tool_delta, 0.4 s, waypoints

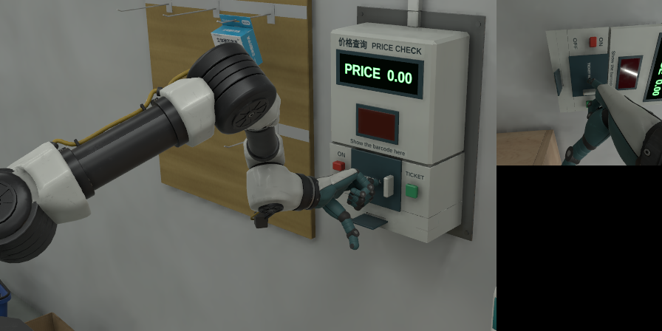R 206 549 1251, 80 59 -15, 41 -34 85, 96, tips 15 -36 106, 27 141 100, 5 40 64, -10 38 58, -21 38 55. Camera 1612, -1 33 94, 100 4 0

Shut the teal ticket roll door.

R498499502503499501500i499506492m500500500r500499501l501500500
